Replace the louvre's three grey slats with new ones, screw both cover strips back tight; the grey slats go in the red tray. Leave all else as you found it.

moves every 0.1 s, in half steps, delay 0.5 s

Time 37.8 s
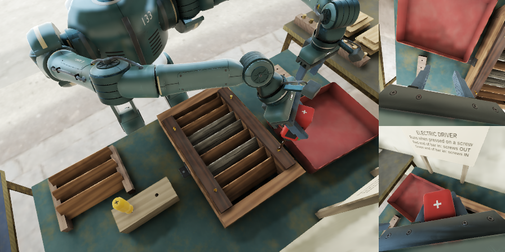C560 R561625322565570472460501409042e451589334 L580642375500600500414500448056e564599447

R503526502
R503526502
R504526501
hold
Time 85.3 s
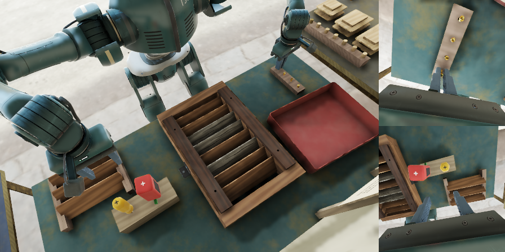C560 R439619297500600500414500449056e377580336 L579678421500600500419500441008e581609495

L500506500500500500512
hold
hold
hold
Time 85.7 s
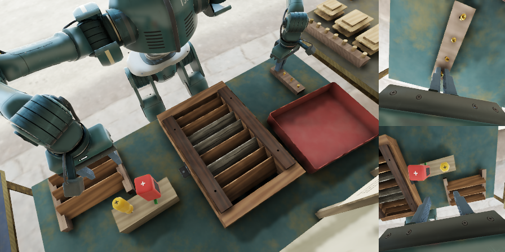C560 R439619297500600500414500449056e377580336 L579680421500600500419500441008e581609495

hold
hold
R518514510 L500474500500500500536
R536530522 L500448500
R554548534 L502428501
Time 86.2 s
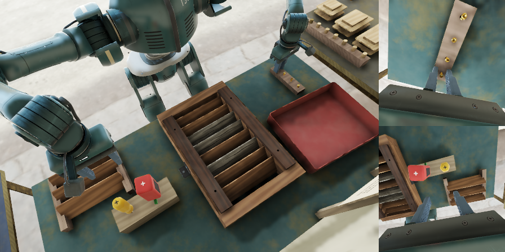C560 R439620297500600500414500449056e377580336 L579681421500600500419500441020e581609494

R565558539 L499418497
R573562542 L490420483
R575562543e547494481 L477432463500502500500
R575564543e555494479 L462460435
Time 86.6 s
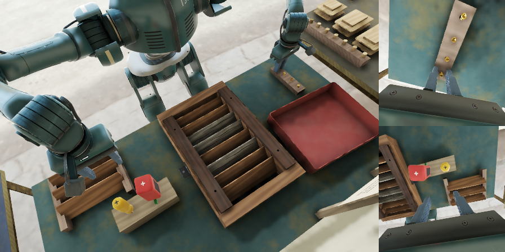C560 R442621298500600500414500449056e378580336 L579677421500600500419500441028e581609496

R574564540e559500477 L451488416502504501500e542482398
R574564538e563504478 L446500408502504501500
R574564538 L445500407500504500500
R572564536 L442502408
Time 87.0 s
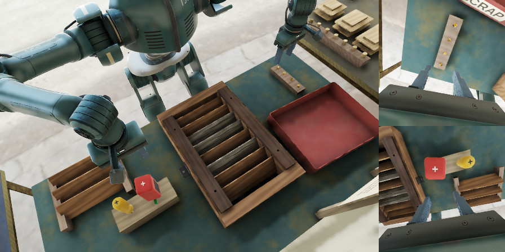C560 R456634307500600500414500449056e386580331 L577661419500600500419500442056e583608492

R570564533 L442502403497504501500
R555552525 L444502404
R540538520 L443502406500504500500e487486383
R520518509 L443500409500504500500
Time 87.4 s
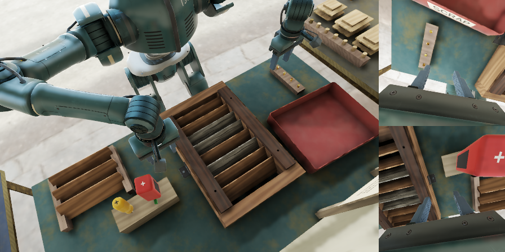C560 R472648316500600500414500449056e400581327 L567657401500600501417501444056e590605469

L445500407500504500500
L445508407499504502500
L447514414497504501500
L458520430
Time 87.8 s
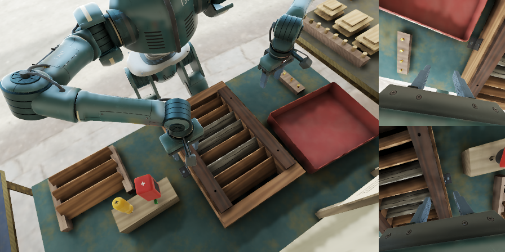C560 R485660322500600500414500449056e414584324 L555658381500600501416501446056e590602443

L473522455
L487514477
hold
L500500500
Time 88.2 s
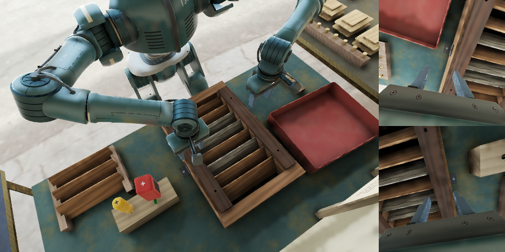C560 R487661323500600500414500449056e415584324 L543659361500600501414501448056e583602421

hold
hold
hold
hold
